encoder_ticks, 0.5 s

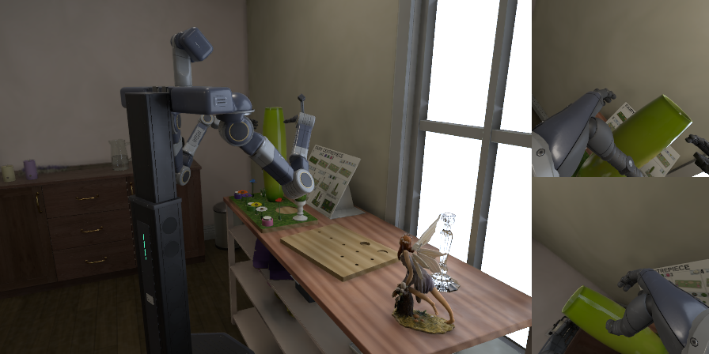R joints 30 49 -42 95 61 -48 68, 602 -27 440, 16 97 -17, 99 -16 -1, 67, tips 15 8 124, 23 90 125, 6 90 125, -10 40 66, -22 39 60. L joints 42 34 -23 105 57 -64 53, 580 212 404, 44 -86 -26, -89 -45 -3, 96, tips 16 28 113, 21 -122 114, 4 -123 115, -13 -122 112, -29 -119 90. Torso joints 652. Base. Camera -775 -1165 638, 70 67 -25, 69 -73 -2
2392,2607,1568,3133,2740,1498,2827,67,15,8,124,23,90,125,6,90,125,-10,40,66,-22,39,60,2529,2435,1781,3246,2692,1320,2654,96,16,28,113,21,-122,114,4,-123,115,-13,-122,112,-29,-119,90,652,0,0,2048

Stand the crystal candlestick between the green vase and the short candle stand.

2589,2599,1582,3224,2784,1297,2815,47,15,17,124,23,80,125,6,81,125,-10,40,65,-21,39,59,2528,2437,1781,3246,2691,1320,2656,96,15,28,113,21,-122,114,4,-123,115,-13,-123,111,-29,-120,89,651,0,0,2048
